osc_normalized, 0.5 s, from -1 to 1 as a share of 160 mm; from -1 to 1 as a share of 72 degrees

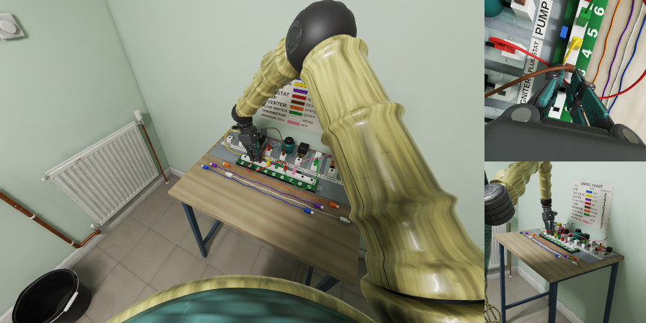R 820 -42 60, -14 -30 -94, -90 43 -1, 16. Base. Camera 133 2 685, 72 2 -69, 3 -100 0

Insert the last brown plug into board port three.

[0.006, 0.017, 0.066, 0.000, 0.000, 0.000, 0.53, 0.000, 0.000, 0.000]
